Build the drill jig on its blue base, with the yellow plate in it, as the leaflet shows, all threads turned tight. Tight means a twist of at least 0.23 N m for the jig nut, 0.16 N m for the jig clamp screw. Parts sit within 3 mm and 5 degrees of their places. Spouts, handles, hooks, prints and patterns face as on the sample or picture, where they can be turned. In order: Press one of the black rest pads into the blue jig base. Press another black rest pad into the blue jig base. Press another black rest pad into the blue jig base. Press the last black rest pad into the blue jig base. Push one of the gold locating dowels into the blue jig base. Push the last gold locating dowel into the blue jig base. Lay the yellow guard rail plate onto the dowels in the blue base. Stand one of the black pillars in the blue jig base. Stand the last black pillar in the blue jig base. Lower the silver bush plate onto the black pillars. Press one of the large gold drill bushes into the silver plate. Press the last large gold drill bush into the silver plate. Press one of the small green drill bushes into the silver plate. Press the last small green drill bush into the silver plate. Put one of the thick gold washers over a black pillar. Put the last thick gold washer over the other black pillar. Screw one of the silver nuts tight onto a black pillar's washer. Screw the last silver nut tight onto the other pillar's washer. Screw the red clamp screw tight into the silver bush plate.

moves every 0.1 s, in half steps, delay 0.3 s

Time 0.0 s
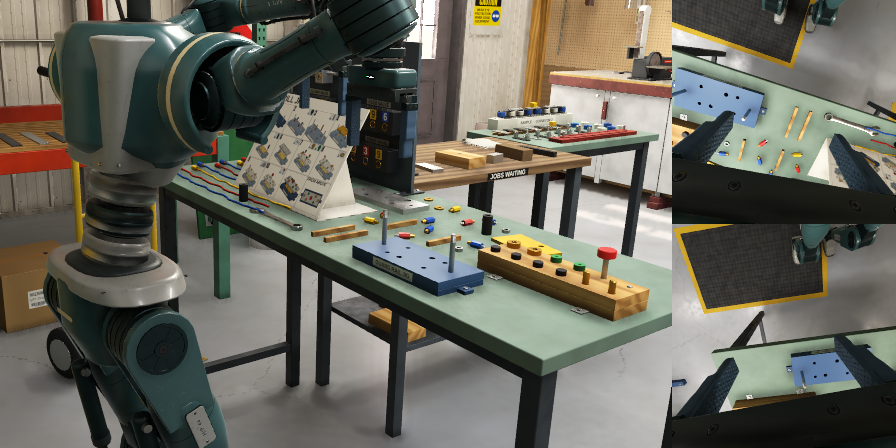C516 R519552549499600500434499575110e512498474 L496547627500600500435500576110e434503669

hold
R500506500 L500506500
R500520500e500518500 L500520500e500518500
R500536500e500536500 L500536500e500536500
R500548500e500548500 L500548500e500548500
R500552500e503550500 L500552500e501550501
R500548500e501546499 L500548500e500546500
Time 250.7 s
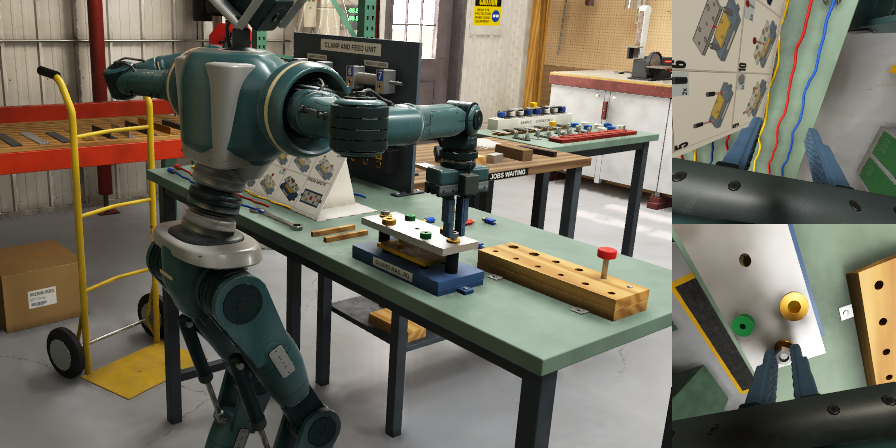C516 R558598588501600500592499538016e511540529 L434581755500600500419500442050e363547746

R502504499502612499500
R502504499501612497500
R502504499501612497500e497500499
R502504499501612497500
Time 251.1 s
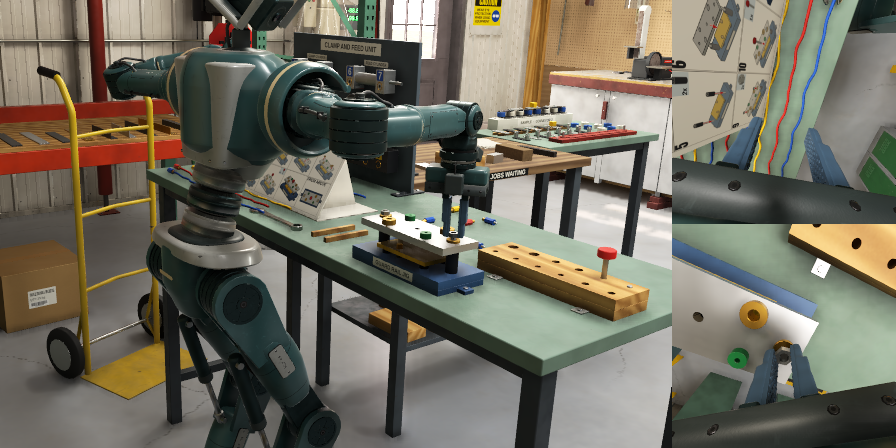C516 R558598588501600500592499461016e511540529 L434581755500600500419500442050e363547746

R502504499502612499500
R502504499502612499500e500502500
R502504499501612497500
R502504499501612497500
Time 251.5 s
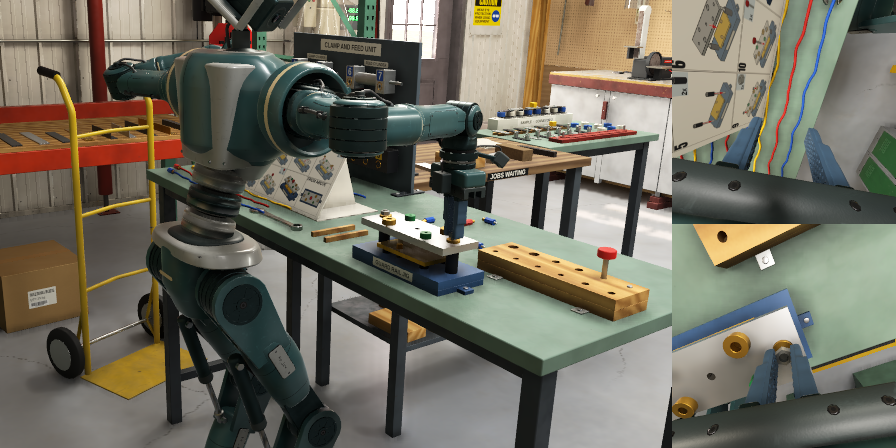C516 R558598588501600500537500407016e511540529 L434581755500600500419500442050e363548746

R502502499502612499500e497502497
R502502499502610499500
R502502499502612499500
R502502499501612497500
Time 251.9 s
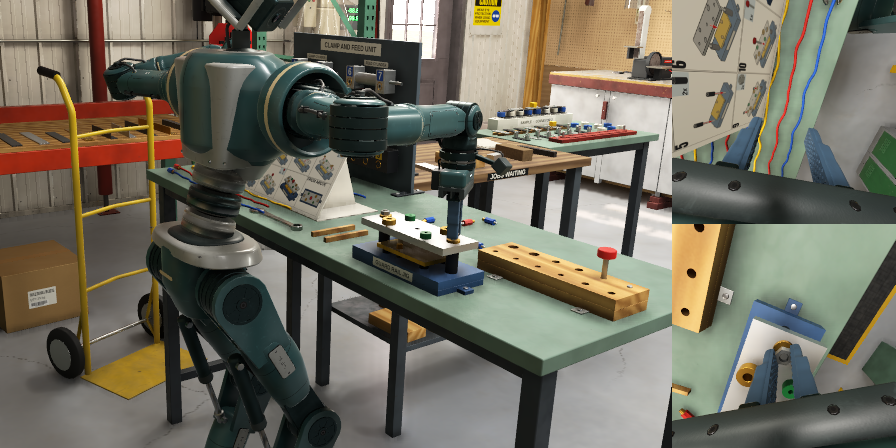C516 R558598588501600500460501409016e511539529 L434581755500600500419500442050e363547746

R502502499501610497500e497504497
R502502499501604497500
R502502499502568499500
hold
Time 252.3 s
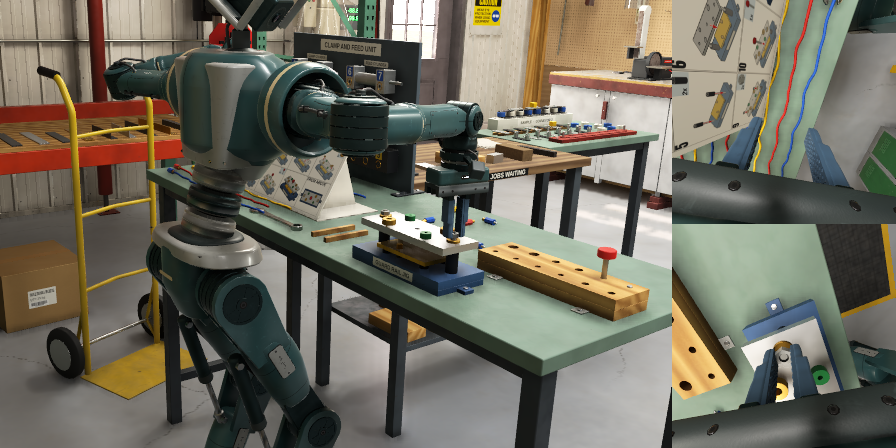C516 R558598588501600500407501464016e511539529 L434581755500600500419500442050e363547746

hold
hold
R502502499501500497510
R502502499501500497508
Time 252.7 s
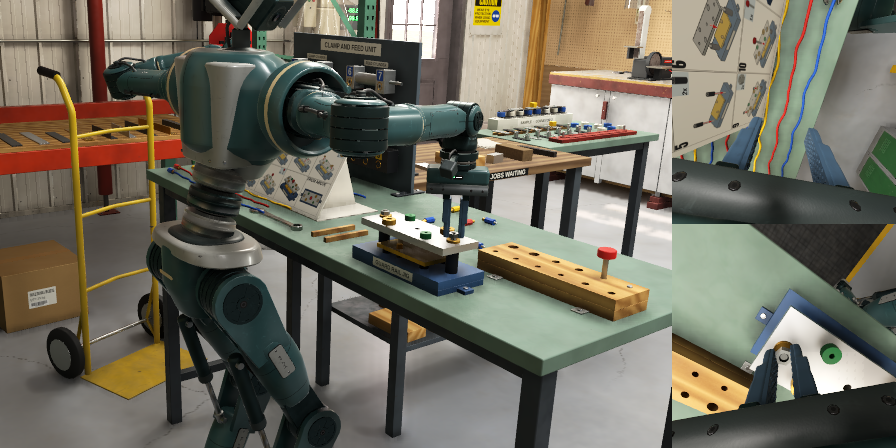C516 R558598588501600500401501513016e511539529 L434581755500600500419500442050e363547745

R500502500500500500500
hold
R500500500500476500500
R500500500500432500500
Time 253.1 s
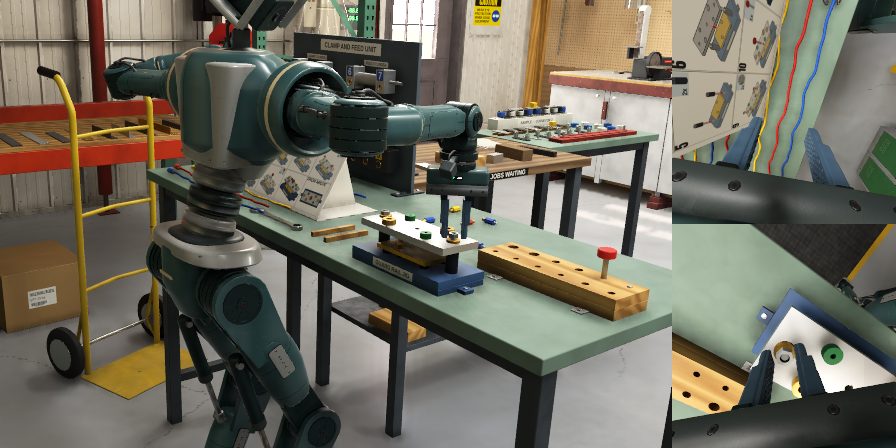C516 R559598588502600500401501513026e511539529 L434581755500600500419500442050e363547745

R500500500498400501500e499504498
R500500500498390501500
R500500500498388501500
R500500500498386501500e500500500
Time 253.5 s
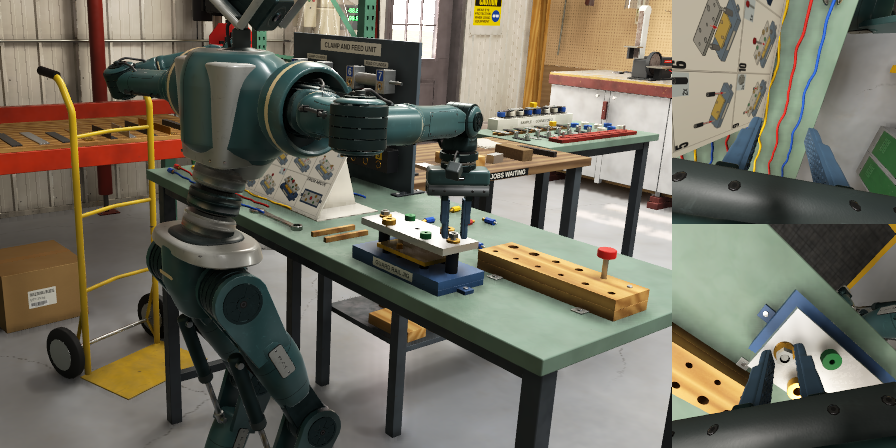C516 R559598588501600500400501492024e511539529 L434581755500600500419500442050e363547746

R500500500498388501500
R500500500498388501500
R500500500498388501500e500500500
R500500500498388501500
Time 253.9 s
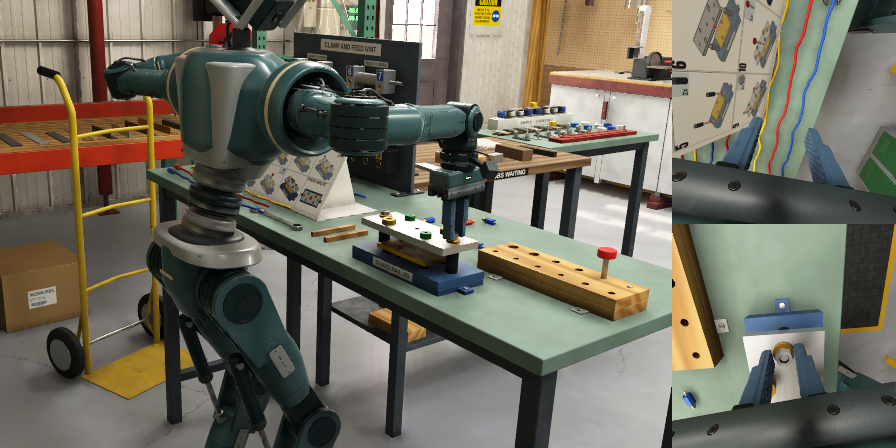C516 R559598588501600500436501423024e511539529 L434581755500600500419500442050e363547746

R500500500498388501500e500504500
R500500500498388501500
R500500500500386500500e498504501
R500500500499386503500
